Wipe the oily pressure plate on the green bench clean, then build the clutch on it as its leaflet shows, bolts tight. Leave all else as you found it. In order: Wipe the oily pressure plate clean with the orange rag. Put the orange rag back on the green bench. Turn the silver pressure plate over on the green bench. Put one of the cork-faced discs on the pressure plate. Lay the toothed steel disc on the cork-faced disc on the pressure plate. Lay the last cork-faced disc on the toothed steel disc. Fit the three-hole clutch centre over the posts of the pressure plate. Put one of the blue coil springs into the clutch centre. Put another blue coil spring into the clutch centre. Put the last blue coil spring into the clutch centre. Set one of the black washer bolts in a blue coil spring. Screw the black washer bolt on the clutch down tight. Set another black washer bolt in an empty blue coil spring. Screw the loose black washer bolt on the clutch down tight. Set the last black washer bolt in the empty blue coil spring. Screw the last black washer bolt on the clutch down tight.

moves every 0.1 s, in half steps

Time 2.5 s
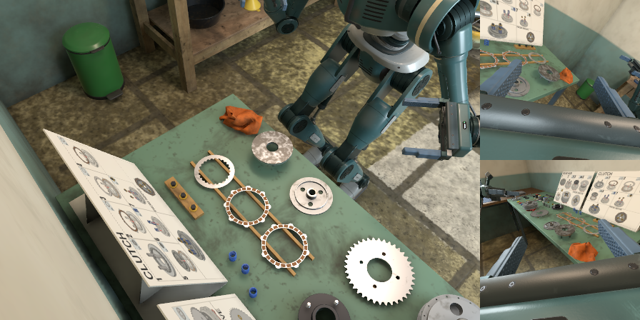C555 R518661498508507401402485491110e545723571 L591666391402508517515473595110e658716433

hold
B501502500
B505506502
B510512504
B515518506
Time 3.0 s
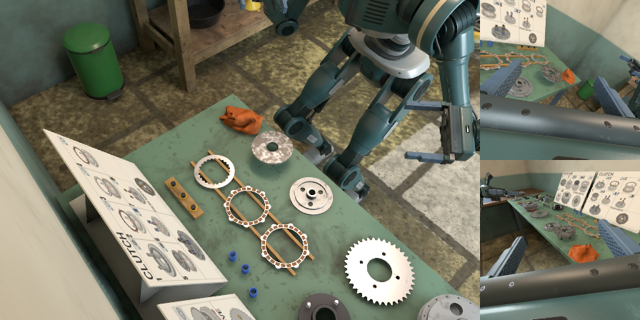C555 R517661494509507401402485490110e544723568 L592666386402508517514473595110e658716430

B519524507
B522528508
B525532510
B528535511
B529537511
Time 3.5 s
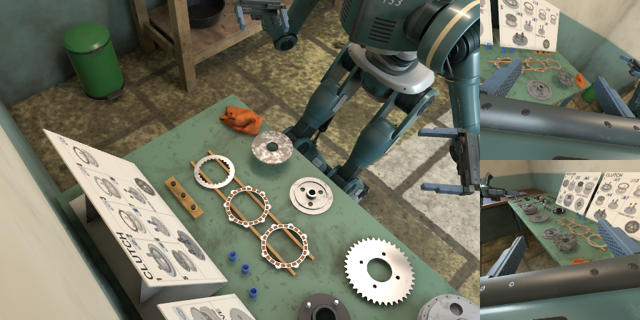C555 R517661470512507401402485487110e541723547 L595666365401508513511473596110e660716412

B530537511
B529537511
B528535511
B526533510
B523529509
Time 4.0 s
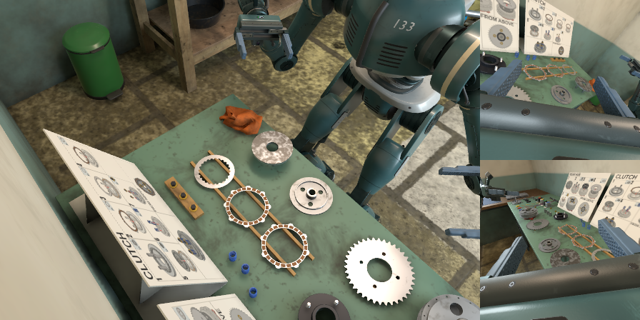C555 R517661442516507402403485483110e539723520 L599666341401508509507473596110e662716390

B519524507
B515519506
B511514504
B506508503
hold
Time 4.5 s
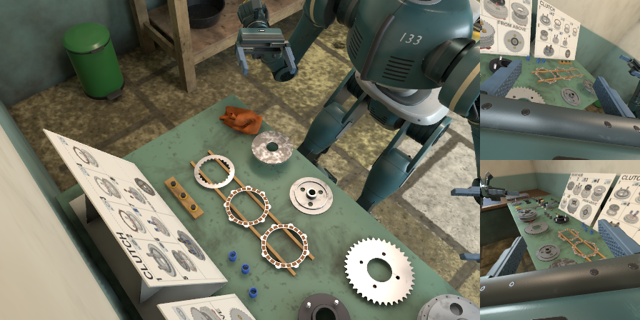C555 R518661431518507402403485481110e538723507 L602667331401508508505473596110e664716379

hold
hold
hold
hold
hold
R491518508509500499460 L481504518496504498486
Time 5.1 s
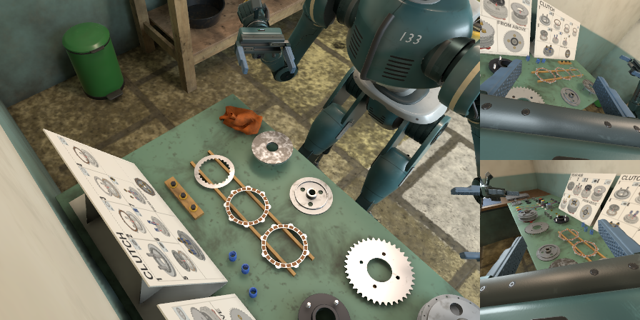C555 R518662431518508402403485481110e538723507 L602666332401508508505473596110e664716380

R481538518521500499500 L457510542494510494500
R467566531535500500500 L433514568489516490500
R458586539545500501500 L419520583486520488500
R452606548551500500500e482476564 L412522590486522488500
R449618551556500499500e485474560 L409524594486522488500
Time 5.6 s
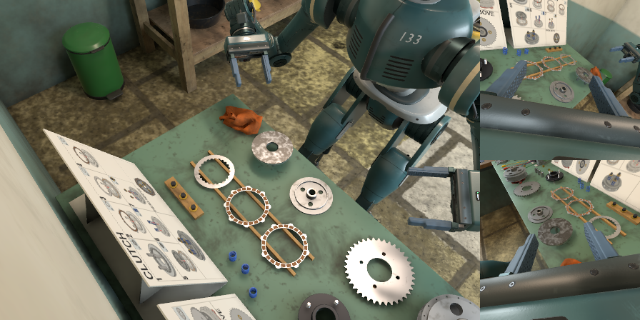C555 R508683441518542411403493477070e533719520 L582671351404519522519482597096e662717381

R454616548553500499500e490476553 L411526593486522488500
R462606541544498499500e496480544 L411528593485522486500e469500479
R476582526528500500500e507492528 L410530591485522486500e459498471
R488558512513500502500 L412530590486522488500e450498467
R498530504 L412532590486522488500e438496467
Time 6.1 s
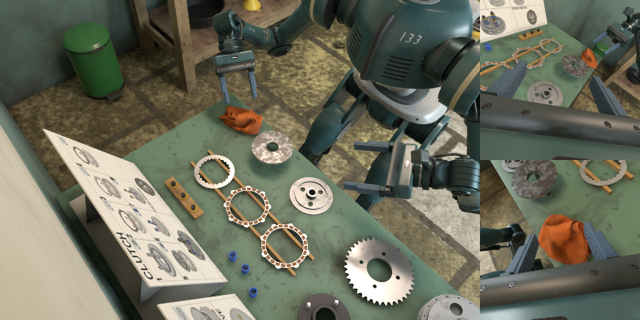C555 R501705448519564426403500475070e534715529 L559679375414534537536491593096e653717375

L412534590486522488500e424496471
R500500500 L411534588485522486500e412496478
L412536587485522486500e403496486
L412538587486522488500e400494497
L413542585486522488500e401494506
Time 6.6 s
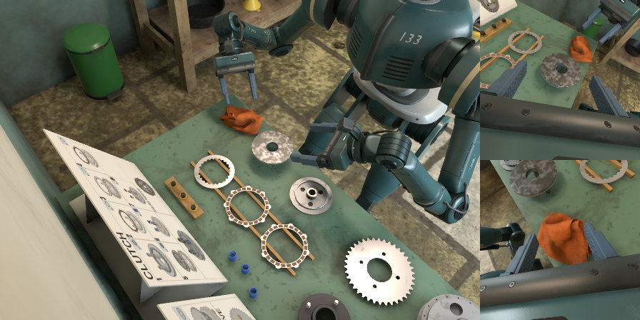C555 R502705448519564426403500475070e535716529 L536689398427549548554498584096e630716371

L417544580486520488500e409490515
L428548571487516489500e425492519
L455548546491510493500
L479542520
L492526502499502498500
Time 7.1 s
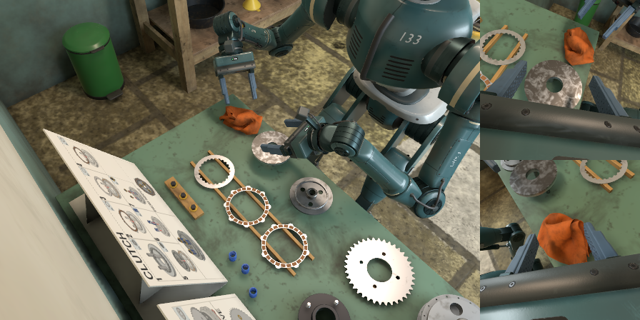C555 R502705448519564426403500475070e535716529 L523700411436557551562500578096e616716374

hold
hold
hold
R504522491 L499516498
R507544484 L499532498500498500500
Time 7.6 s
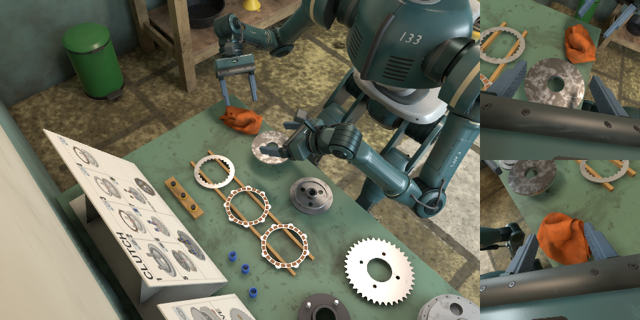C555 R502708447519564426403500475070e536716529 L523703411436558551563500578096e617716375

R508552481 L500538500
R504544484 L500532500
R503536486 L499528498
R503528489500502500460 L499522498
R501518495500500500460 L500520500
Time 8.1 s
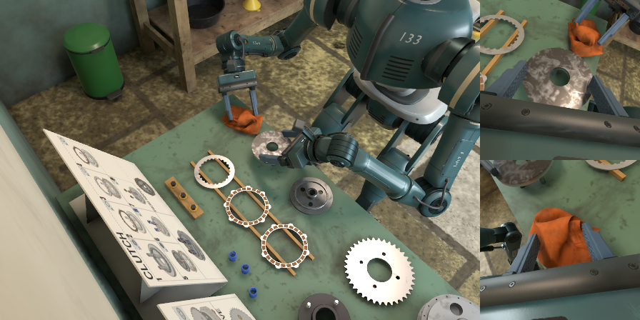C555 R503718444519564426403500476060e541718529 L523710411436557551562500578096e621718376

R499506498500500500490 L501520502
R500500500502500499490 L500520500499500498500
R500500500502500499490
R498500501500500500490
R497500499500500500490
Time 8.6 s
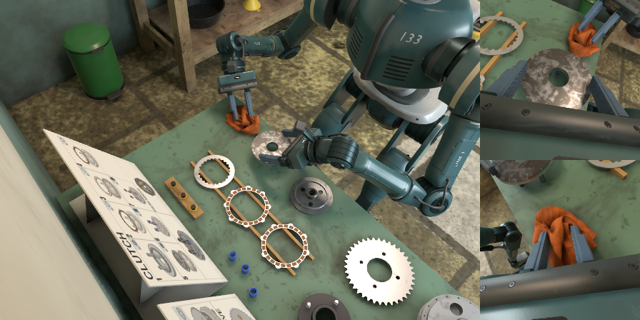C555 R503718444519564426403500475033e542718529 L523710411435555552562499578096e622718377

R499500498500500500490
R499502498500500500490 L501520497
R500502500500500500490
R500500500500500500491
R498500501500500500493
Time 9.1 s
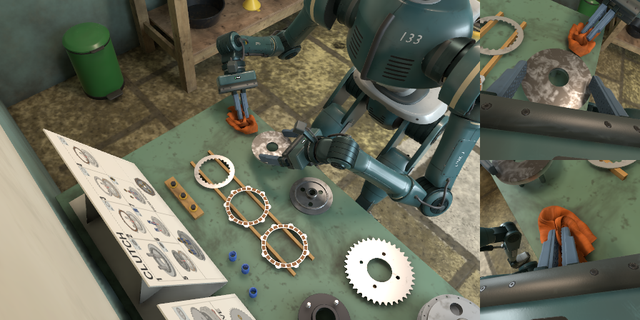C555 R503718444519564426403500475007e542718529 L523710411435555552562499578096e622718377

hold
hold
R499500498
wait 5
R501478497e489500490
R503452493499498498500e472496484
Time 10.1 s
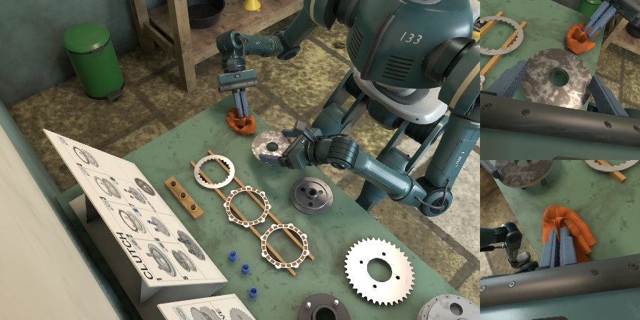C555 R503715443519564426403500475004e541718528 L523710411435555552562499578096e622718377

R509426480499496498500e448490475
R518414468499490498500e432484464
R535430442497482499500e434488444
R547460418497476499500e446494430
R551488409497474499500e465500426
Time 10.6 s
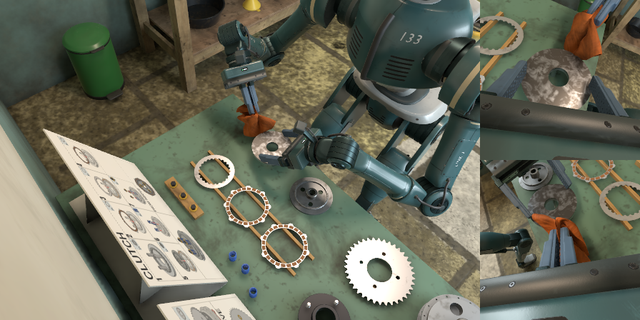C555 R512699429530563428408500462004e526716517 L523710411435555552562499578096e622718377

R547504416496476498500e482504431
R536522439496482498500e504508456
R523536461497490499500
R511540479
R504534488500498500500
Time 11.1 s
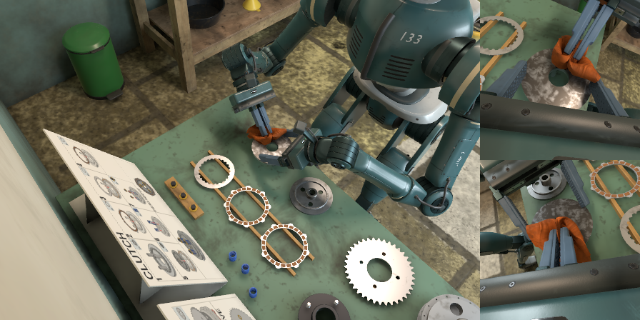C555 R519706417538561431412500452004e526718507 L523710411435555552562499578096e622718377

R501520495
hold
hold
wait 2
R502504499
R522508498
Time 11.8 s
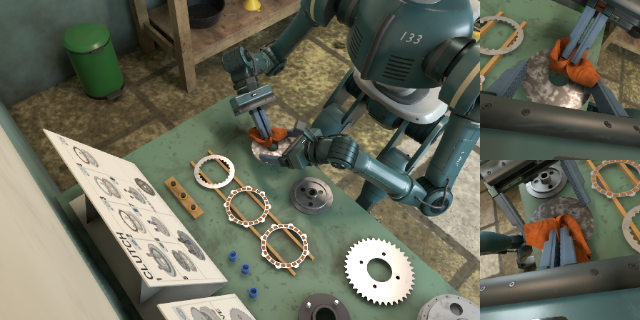C555 R519707417538561431413500451004e527718507 L523710411435555552562499578096e622718377

R548510495
R555510474
R543512451
R514514438
R483514440
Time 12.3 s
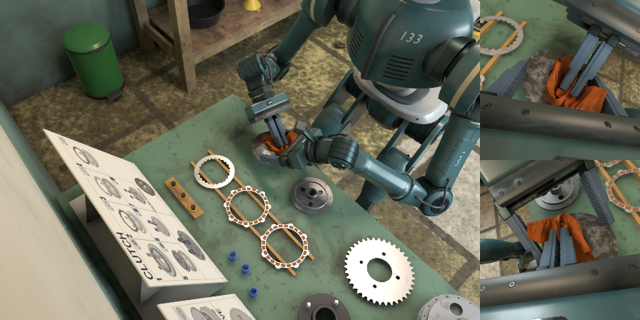C555 R529708409538561431413499451004e530720502 L523710411435555552562499578096e622718377

R455516459
R439516488
R439518523
R451518550
R480518563
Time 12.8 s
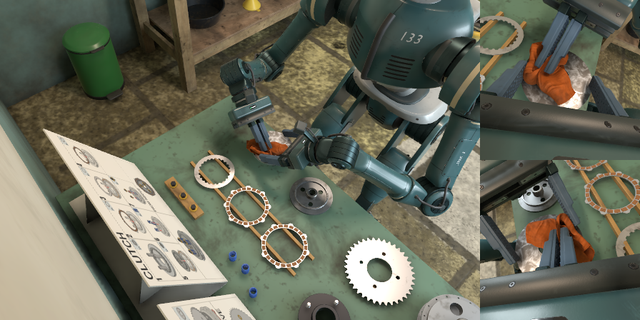C555 R517708408539560430413499451004e525717502 L523710411435555552562499578096e622718377

R512520563
R543520542
R559520513
R558518480
R544518453
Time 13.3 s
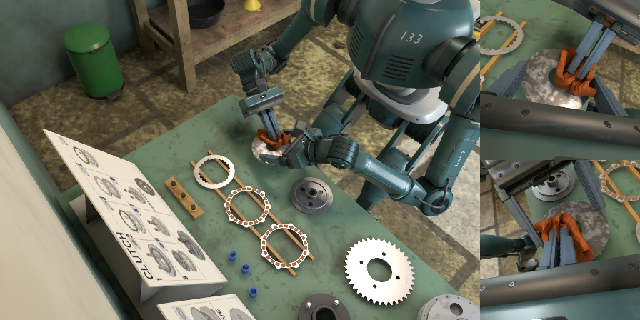C555 R526708415538560429412498452004e529719509 L523710411435555552562499578096e622718377

R516518437
R485518439
R456518461
R439518488
R439520523
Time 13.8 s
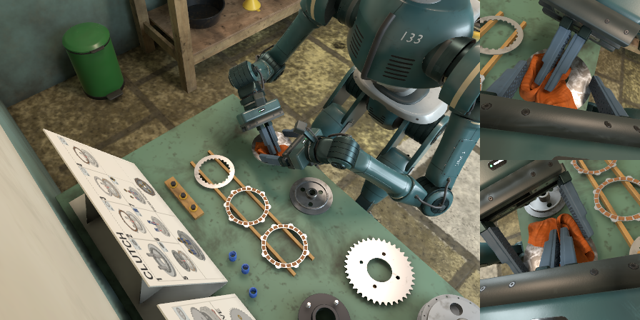C555 R522708404539560430413499451004e525717499 L523710411435555552562499578096e622718377

R451520550
R480520563
R512520563
R543520542
R559520513
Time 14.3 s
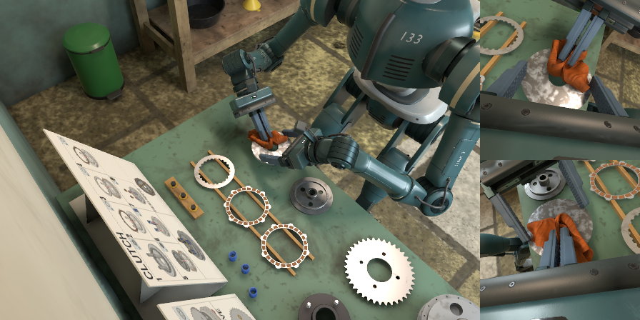C555 R520708416538560429412498452004e526717511 L523710411435555552562500578096e622718377

R558520480
R544520453
R517520439
R485520439
R455520459
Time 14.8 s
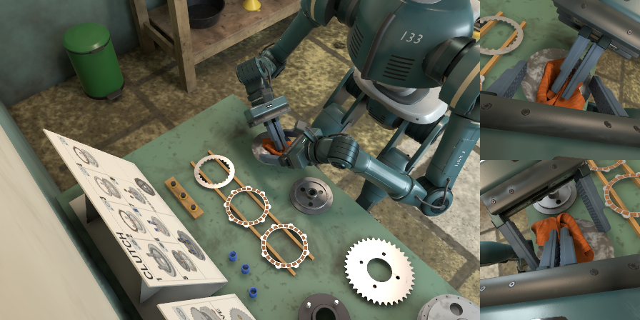C555 R528708406539560430413499451004e526718502 L523710411435555552562500578096e622718377

R438520486
R438520521
R451520550
R481520565
R512520563
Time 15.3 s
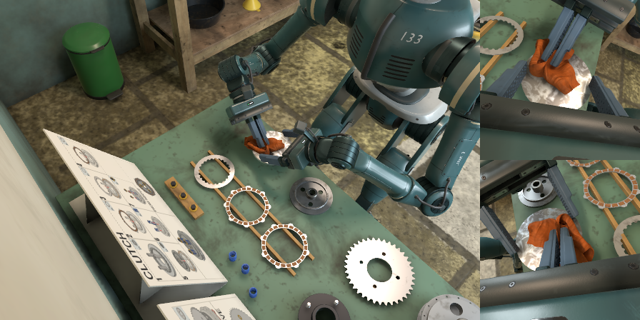C555 R517708411539559429413499451004e522715508 L523710411435555552562499578096e622718377

R542520543
R559520513
R558520480
R546520452
R515520440
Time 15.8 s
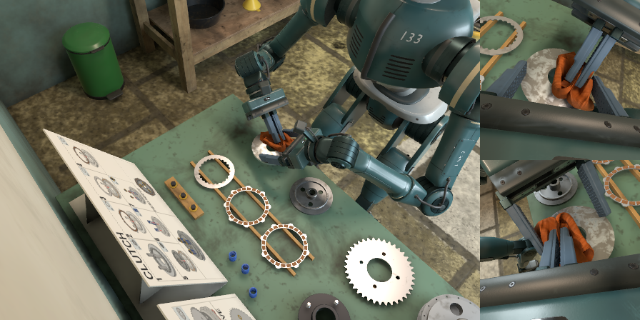C555 R528708412538560429413498452004e526717509 L523710411435555552562499578096e622718377

R485520439
R455518459
R439520488
R439520523
R451520550
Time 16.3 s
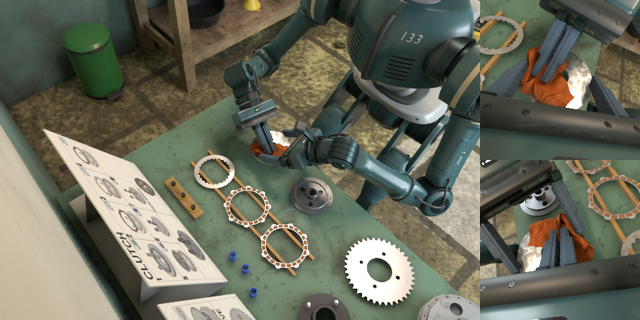C555 R521708404539560430413499451004e521715503 L523710411435555552562499578096e622718377

R481520565
R510520564
R518520543
hold
R501520506
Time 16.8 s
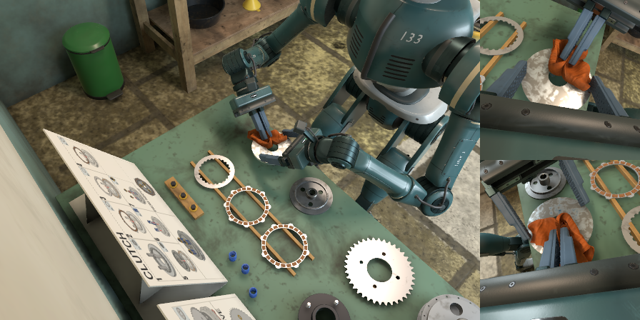C555 R519708416538560429413498452004e523714514 L523710411435555552562500578096e622718377

hold
hold
R498520501
R490522483511500498500
R481522460513498499500
R491524442
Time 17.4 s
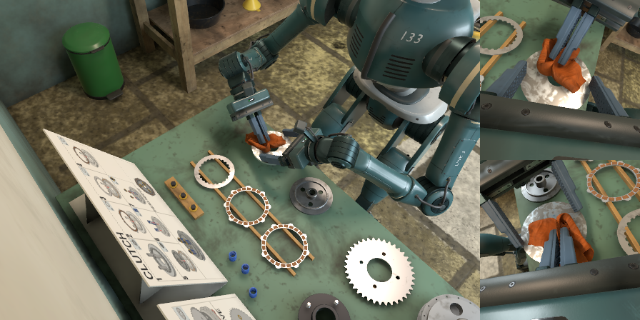C555 R517708412539562432413500451004e520713510 L523710411435555552562499578096e622718377

R517524439
R546524456
R561524482
R559522516506500499500
R543520544
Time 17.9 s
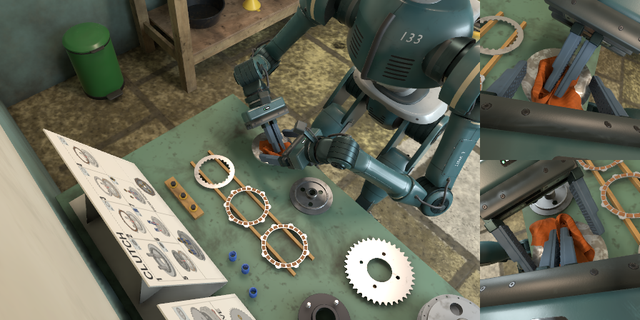C555 R528708407539562431413500451004e522715504 L523710411435555552562499578096e622718377

R511518561
R482518564
R455518546
R438518521
R440518485
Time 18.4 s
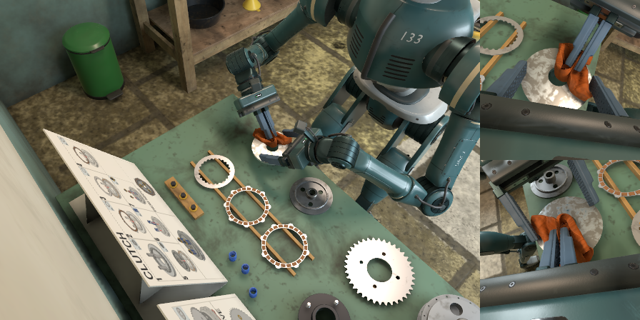C555 R520708417539562432413501451004e521713515 L523710411435555552562500578096e622718377

R454520458
R486522441
R517524439
R543524455
R560522480
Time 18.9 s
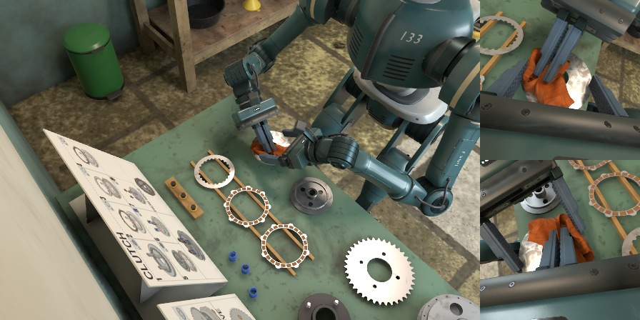C555 R522708404539562432413500451004e518713504 L523710411435555552562499578096e622718377

R559522516
R543520544 L499520498
R512518563
R482518564
R455518546
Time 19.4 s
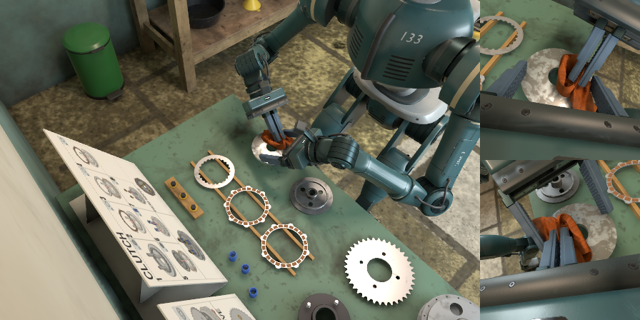C555 R527708416539561431413500451004e521713514 L523710411435555552562499578096e622718377

R438518521
R440520485
R454522458
R486522441
R516524437
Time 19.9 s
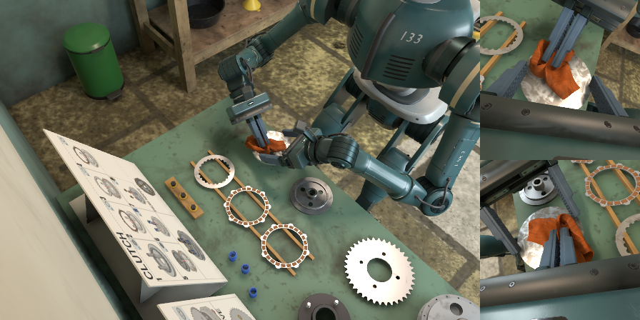C555 R517708408539562432413501451004e516711509 L523710411435555552562499578096e622718377

R545524454
R560522480
R559522516
R544520546
R512518563
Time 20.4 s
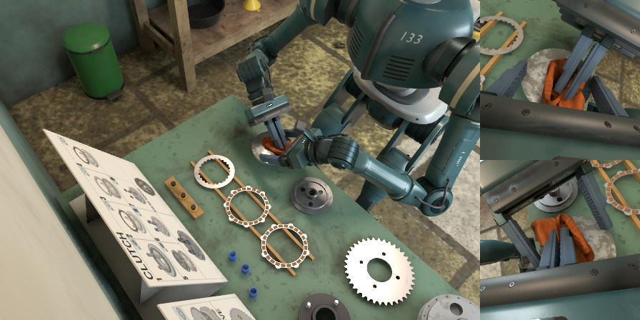C555 R529708408539562431413500451004e519713509 L523710411435555552562500578096e622718377

R481518565
R453518547
R438518521
R440520485
R454520458
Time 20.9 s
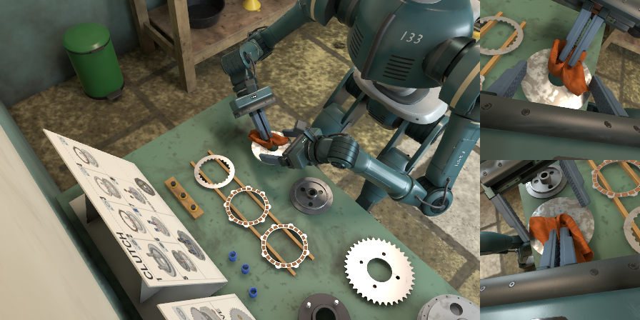C555 R518708415540561432413501451004e517710516 L523710411435555552562500578096e622718377

R486522441
R516524437
R545524454
R560524480
R559522516
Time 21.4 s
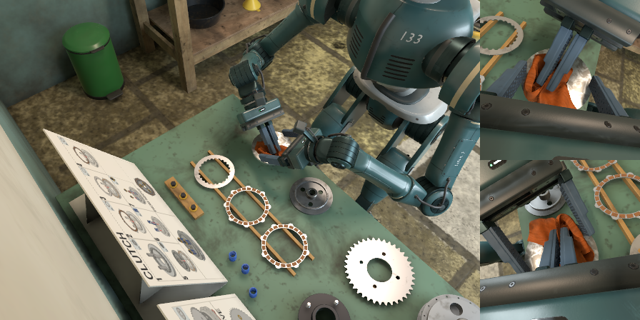C555 R524708404539562431413500451004e516711506 L523710411435555552562499578096e622718377

R544520546
R514518562
R482518564
R452518545
R439518523
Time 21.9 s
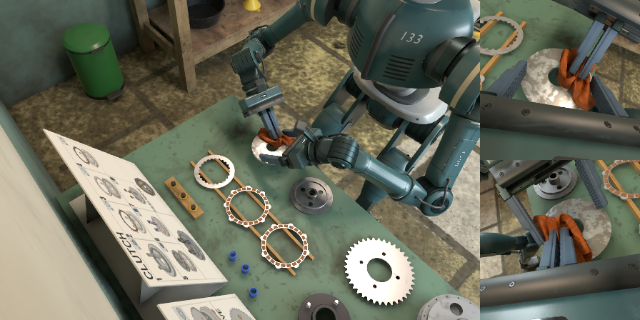C555 R524708417539562432413501451004e518710518 L523710411435555552562500578096e622718377

R451518508
hold
hold
hold
hold
R491494505
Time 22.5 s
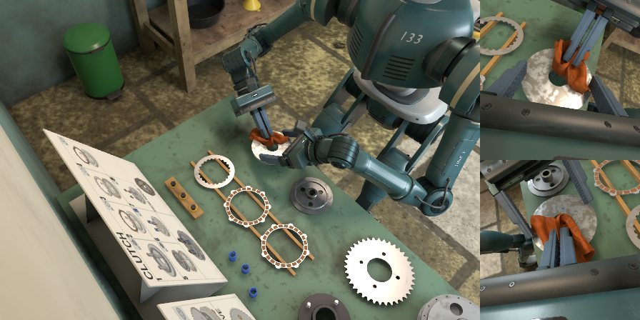C555 R520708417539562432413501451004e516708519 L523710411435555552562500578096e622718377

R486470515507502500500
R468454540504510502500e485478525
R451458566504520502500e498474559 L502516499
R437480586504528502500e518472589 L500498500
R433502591504530502500e537474597 L500480500492502495462
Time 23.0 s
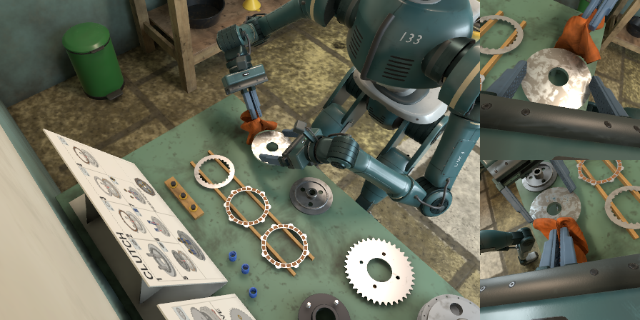C555 R510699430529565430407501462004e515703530 L523710411436556552562499578096e622718376

R446526577502524503500 L505474504487508489500
R463542555501518502500 L511484507478514483500e449472477
R480556528 L516498507467520473500e434460472
R490562511501504502500 L521504508459526466500e422446470
R498554504 L524502509454530462500e416426461
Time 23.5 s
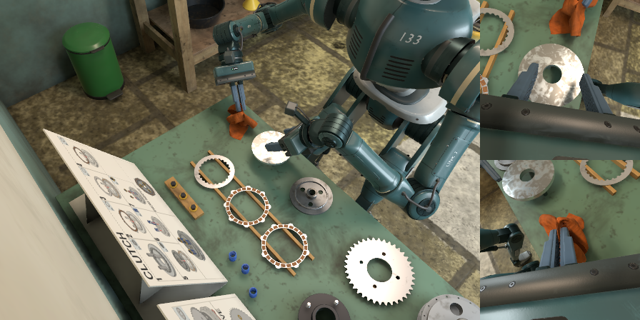C555 R501710443519566427403500475004e526703543 L526707412455578544573503568059e607709370

R499540503 L526504508454530462500e420408452
R500524500 L522502506460526468500e433404454
L518502503470520474500e449418465
L513500502481512483500e467442480
L507500500489508490500e480464491
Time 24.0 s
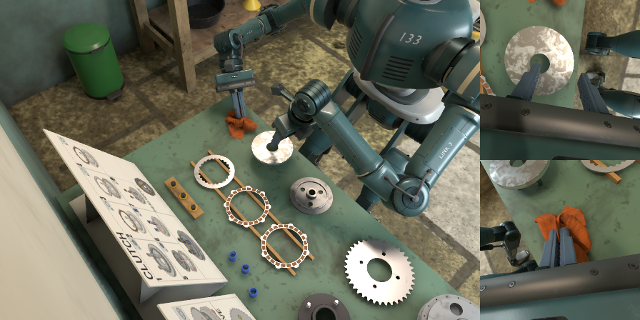C555 R501716443518566427403500476004e529704543 L531707413485596523586501551058e592688360

L503500501495504496500
hold
L500502500500500500500
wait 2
L500500500
R500500500500500500540 L499508503e500494496
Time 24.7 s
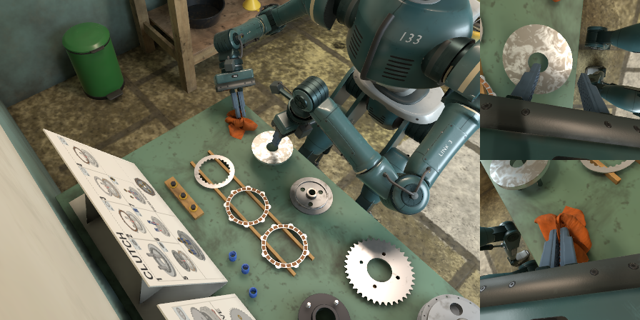C555 R501716443518566427403500476004e529704543 L532707413488597521587500549058e591686360

R500500500500500500540 L496522505e503490489
R500500500500500500540 L494532506e504492491
R500500500500500500540 L497532507
R500488504500500500535 L497528507
R497468511 L496526505
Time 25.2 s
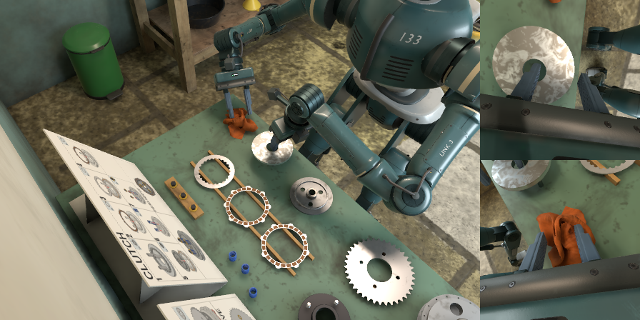C555 R501714444518566427403500476047e528704543 L531714415488597521587500549058e591686359

R495450515 L498518504
R494438517 L499510503
R496442516 L500504500499500498460
R498456513 L500500500499500498460
R500474507 L500500500500500500460
